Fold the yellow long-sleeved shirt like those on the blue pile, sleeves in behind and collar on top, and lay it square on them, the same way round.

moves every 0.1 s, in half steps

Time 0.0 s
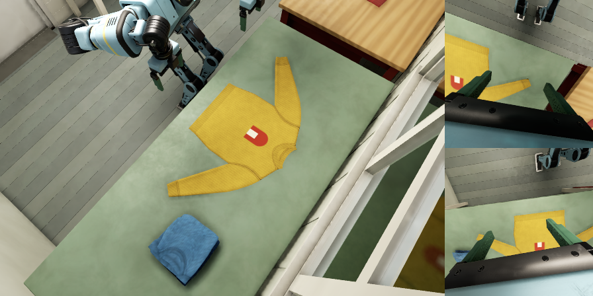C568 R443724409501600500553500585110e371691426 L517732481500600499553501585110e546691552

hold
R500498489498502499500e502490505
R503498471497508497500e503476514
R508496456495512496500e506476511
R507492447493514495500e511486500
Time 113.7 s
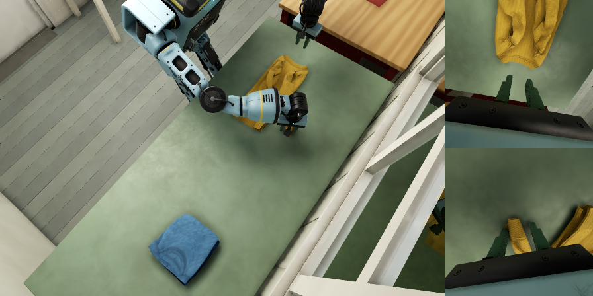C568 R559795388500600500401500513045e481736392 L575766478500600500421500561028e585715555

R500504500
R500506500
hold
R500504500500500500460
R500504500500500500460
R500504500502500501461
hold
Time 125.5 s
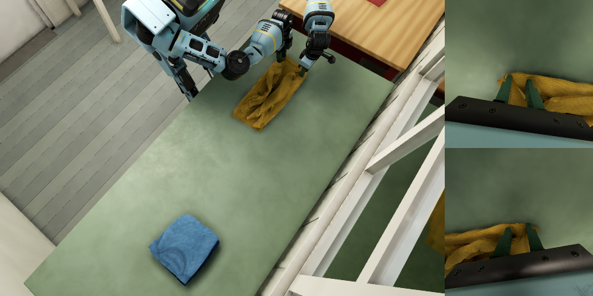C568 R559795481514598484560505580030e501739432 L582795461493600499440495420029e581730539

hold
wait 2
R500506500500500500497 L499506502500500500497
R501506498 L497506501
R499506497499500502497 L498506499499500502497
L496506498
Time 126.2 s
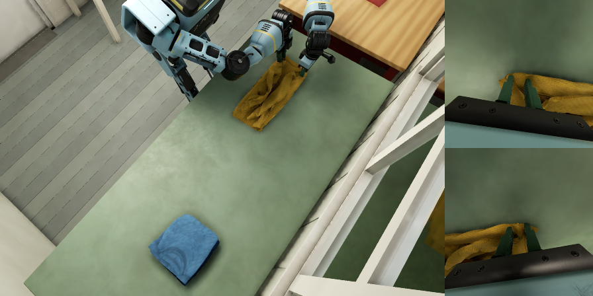C568 R559795481513598483560505580025e501739431 L582795461493600498440495420024e581730539

R499506497500500500496 L496506498502500501496
R498506495 L497506497
R498504495500502500497 L497506497499500502497
R498506495
R497506497499500502496 L498506499500500500496
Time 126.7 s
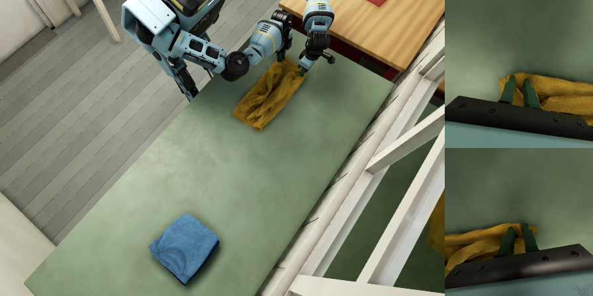C568 R558795481514598484561505579015e501740431 L582795461493600498440495420015e581731538

L497506497
R500506496500500500497 L495506496502502501496
R500506496
R498504495500500500497 L497506497499500502497
hold
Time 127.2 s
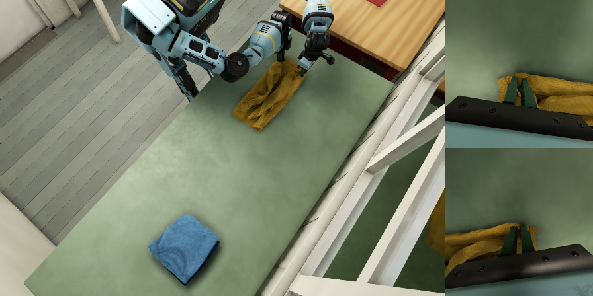C568 R558795480514598484561505579010e500740430 L581795460493600499440495420009e581731537

R500506496499500502497 L497508497500500500497
R500506496 L497506497
R500506496 L497506497
R498506495500500500497
L497506497
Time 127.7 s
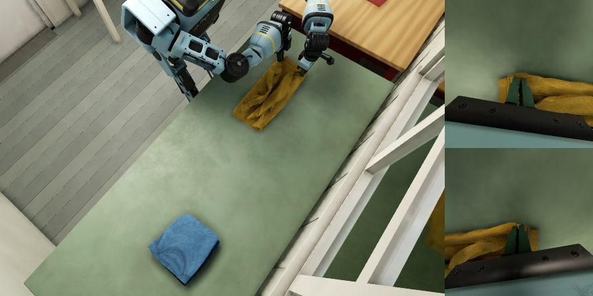C568 R557795479513598484561505579003e500740429 L581795460494600499440495420004e581731537

R500504496
R500506496 L497506497
hold
R499506497
L498508499
hold
L498506499
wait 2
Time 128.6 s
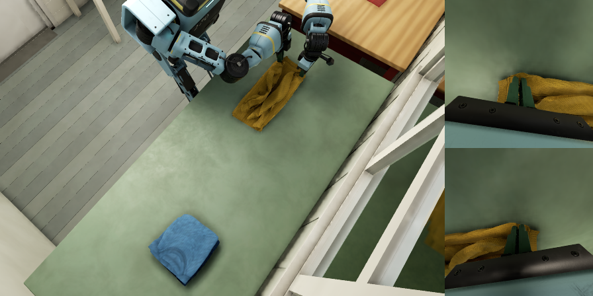C568 R557795479513598484561505579003e500740429 L580795459494600499440495420004e581731536

R498500495 L496500498501500503500
R496494494 L495494496
R497486492 L496486494501500503495
R495478491498500499500 L495478491
R492474492 L493476491
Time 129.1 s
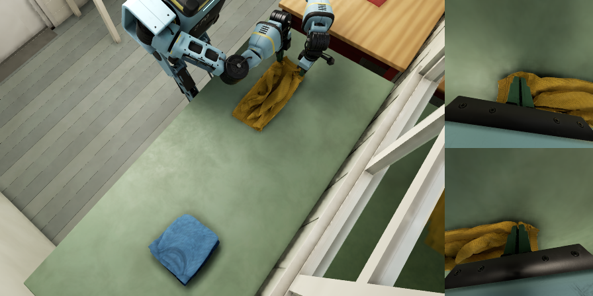C568 R556791477514598483561505579003e500739427 L579791458492600499440495420002e581730535

R491472490501500498500 L492474488501500498500
R491470485503500499500 L491470485503500499500
R489470485503500499500 L489468485503500499500
R485470483503500499500 L487468484503500497500
R486468481503500497500 L486468481503500497500
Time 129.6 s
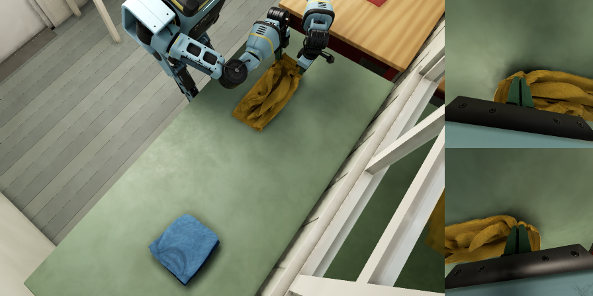C568 R553783473515598485561502579003e499737420 L576783454494600502439498420002e581726531

R485470479503500497500 L484470480505500498500
R484470480505500498500 L485470479505500498500
R484470480505500498500 L485472479503500497500
R485472479503500497500e490486466 L485472479504500495500
R485474479503500497500e492476462 L485474479
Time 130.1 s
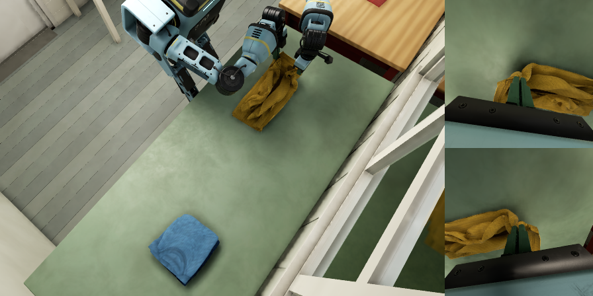C568 R549774468518598489561497579003e496735412 L572774448497600506439503420002e580722523

R483476478503500497500e490470461 L483476478505500498500
R482480480503500497500e489478465 L485478479505500498500
R484480480505500498500 L486480481503500497500
R487484484 L487484484503500497500
R489484485503500499500 L489484485503500497500
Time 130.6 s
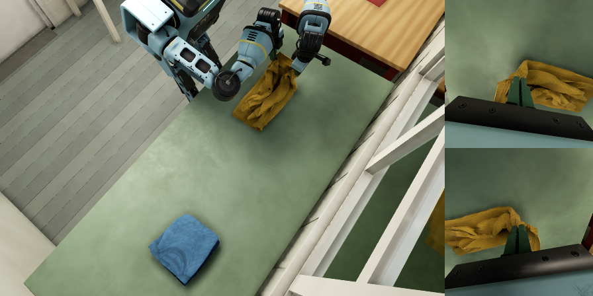C568 R544769463521598493561493579003e493731403 L568769442499600509440507421002e578719515

R490490487 L490490487
R492492488501500498500 L491492490501500498500
hold
hold
hold
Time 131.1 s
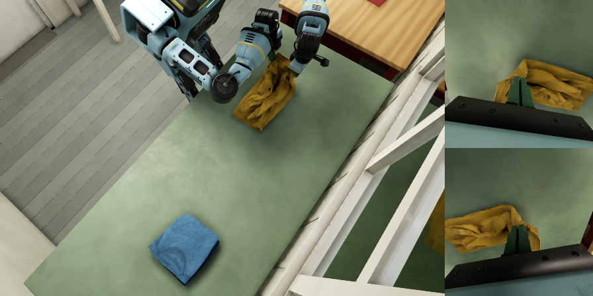C568 R543767461522597493560492579003e491730400 L567767441500599510440508421002e577717512

L501500498
R500500500
B500499500
B500494500
B500488500
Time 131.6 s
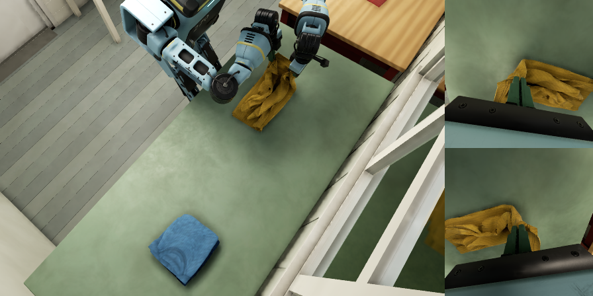C568 R543767460521597493560492579003e490730399 L566767440500600510440508421002e576717511

B500482500
B500476500
B500472500
B500469500
L500500500 B500467500
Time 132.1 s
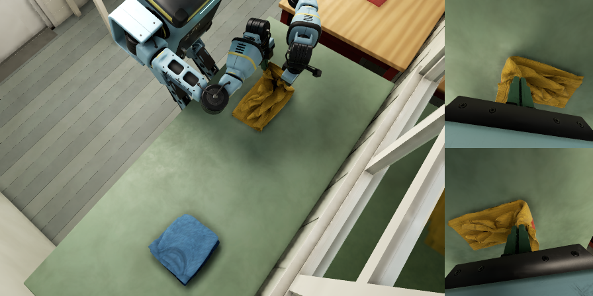C568 R533767448521597493560492579003e482730389 L557767428500599510440508421002e568717500

B500466500
B500466499
B500468499
B500471500
B500474500
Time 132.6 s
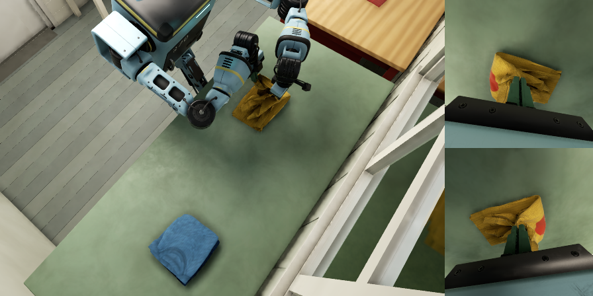C568 R523767433522597493561492579003e471730374 L546767413500599510440508421002e557717485

B500478500
B500484500
B500490500
hold
hold
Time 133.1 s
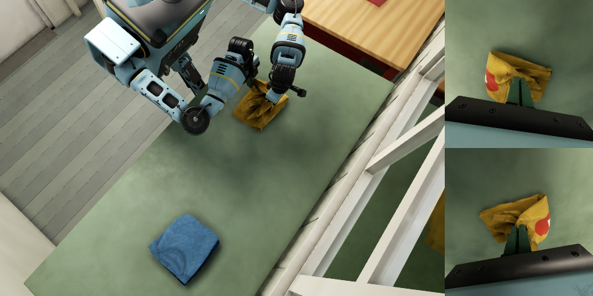C568 R519767428522597493561492579003e466730368 L542767408500599510440508421002e552717479

hold
hold
hold
R497502497503500499500 L497502497503500499500
R494506493503500497500 L494506493503500497500
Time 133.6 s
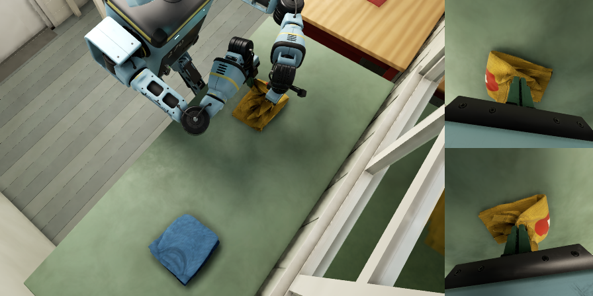C568 R519768428522597494561491579003e466731368 L542768408501599511440509421002e552717479

R491510490506500496500 L491508490507500494500
R489512489509500495500 L489510489508500492500
R489514489509500493500 L488514488508500492500
R488514486510500491500 L488516486509500493500e483490469
R486518486512500492500 L488518486510500491500e480482464
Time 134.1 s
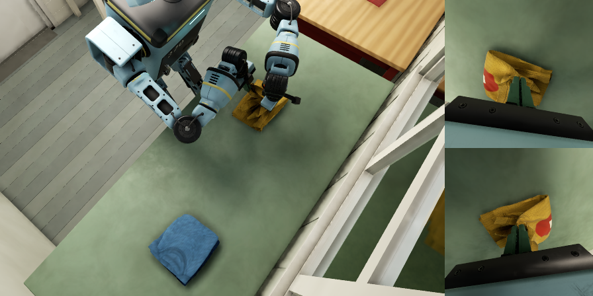C568 R516771425528596502560481578003e459735362 L539771405507598519441520422002e548717472

R486520486512500492500 L487518484510500491500e477488462
R488520486513500490500 L489520485513500490500
R490522487513500490500 L490522487513500490500
R490524487513500490500 L488526486511500489500
R490524487513500490500 L490526487511500489500
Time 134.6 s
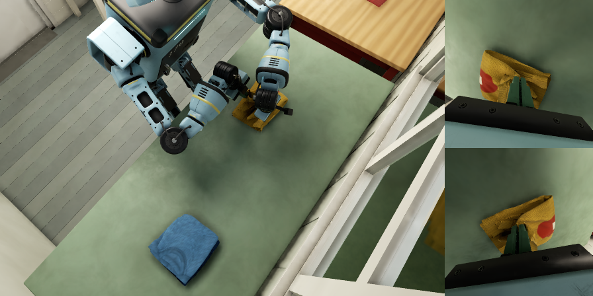C568 R513778421537592513557466575003e446742355 L536778401516594530443533425002e541716461

R491526490512500492500 L491526490512500492500
R493526491512500492500 L493526491512500492500
R494526493510500491500 L495526491510502491500
R496522494510500491500 L494524493510502491500
R495520496509500493500 L495522496509500493500
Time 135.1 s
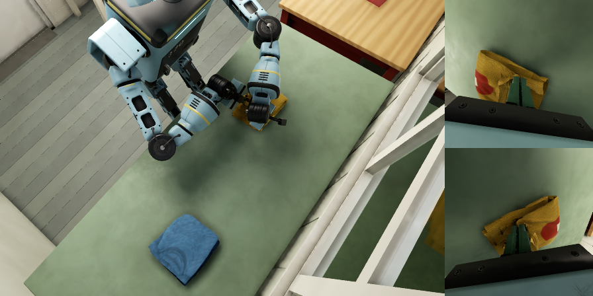C568 R511785419543587523554455571003e435748351 L534785399523589539446546429002e531720453

R497518497507500494500 L497518497507500494500
R498516499506500496500e483504495 L499514497504500495500
R500514500505500498500 L500512500503500497500
L500506500503500497500
R500502500501500498500
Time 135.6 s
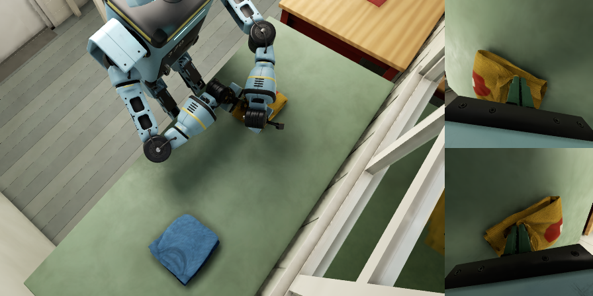C568 R511788418546585526552450569003e430749350 L534788398527586543448550431002e526722450

L500500500500500500500
hold
R500500500
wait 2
R500500500499500502510 L500500500500500500510
R500500500494500504506 L500500500496500505506
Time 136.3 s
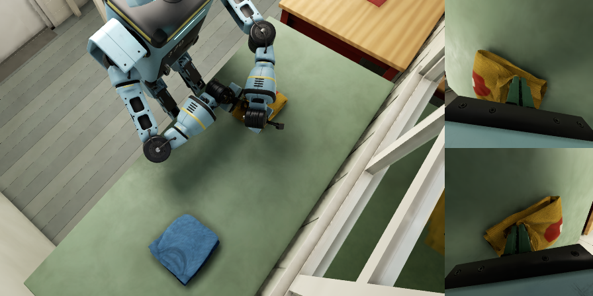C568 R511788418546585526553450569004e430749350 L534788398526586543448550431009e526722450

R500500500491500507509 L500500500490500509505
R500500500487500510500 L502500501487500510500
R500500500487500510511 L500500500487500510513
R500500500487500510500 L500500500488500508500
R500500500487500510507 L500500500487500510507
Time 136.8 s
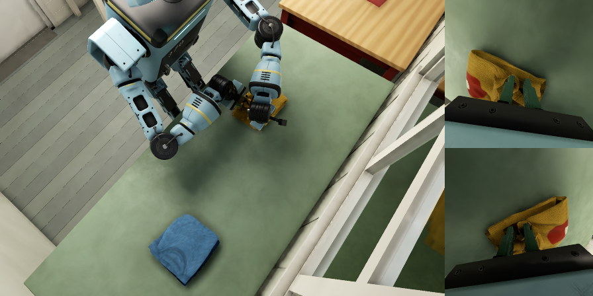C568 R511788418539591517556462574020e437747352 L534788398519592533444538426020e533722455

R500500500484500513500 L500500500484500513500
R500502500480500516507 L500502500480500516507
R500502500478500517500 L500502500478500517500
R499502497480500516500 L499502497480500516500
R495502491486500512500 L493502491486500512500
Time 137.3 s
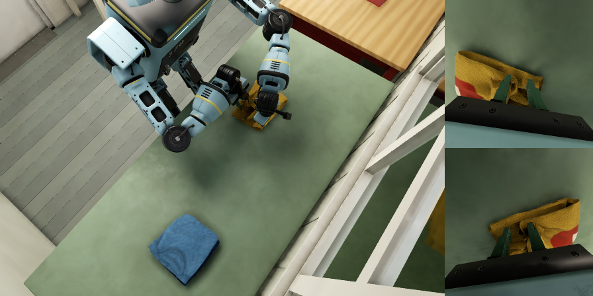C568 R511788418527596502560482578034e448744358 L534788398507598518440518422034e542723465

R487502484493500506500 L487502484493500506500
R484502480497500503500 L484502480497500503500
R484502480497500503500e490490487 L484502480497500503500
R486502481495500502500 L486502481497500503500
R486502481497500503500 L486500481497500503500
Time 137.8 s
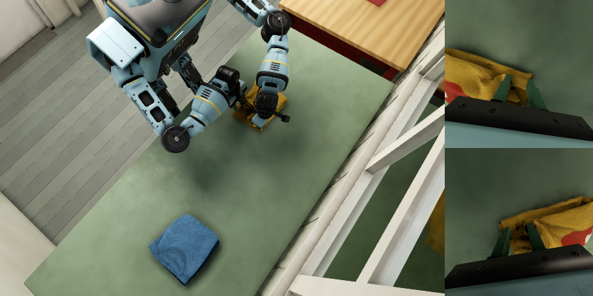C568 R507788414522597495560490579034e447742355 L531788394502599512440510421034e540724463

R484502480497500503500 L484502480497500503500
R484500480497500503500 L484502480495500502500
R486500481497500503500 L486502481495500502500
R486502481497500503500 L486500481497500503500
R486502481497500503500 L486500481497500503500
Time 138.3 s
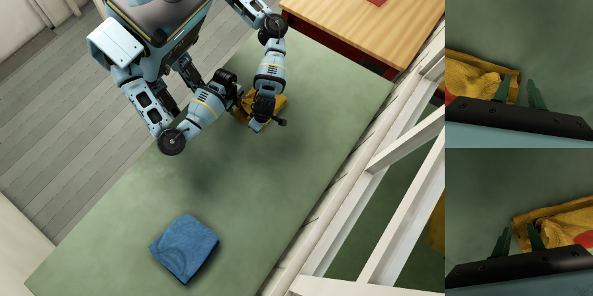C568 R503789408519598492561495579034e443741352 L526789388499600508439505421034e537725460

R486500481497500503500 L484502480497500503500
R486500481495500502500 L486502481497500503500
R484502480495500502500 L486502481497500503500
R486502481497500503500 L484500480495500502500
R488498482497500503503 L486498481495500502503
